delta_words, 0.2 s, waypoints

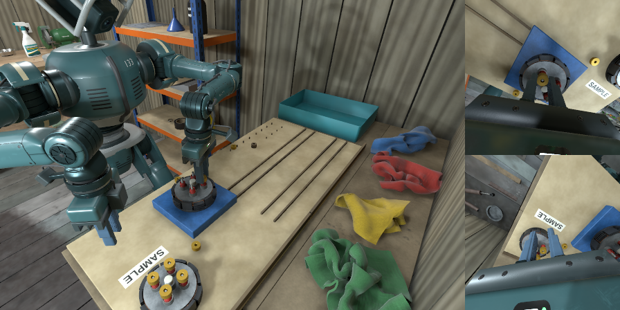R -241 404 328, -1 100 0, -8 0 100, 22. L -89 444 555, -1 100 -1, -33 -1 -95, 21. Base. Camera 567, -1 56 83, 100 1 0

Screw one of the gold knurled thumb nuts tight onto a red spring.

R right 0 L right 0 cw 27 close 21 B500500500
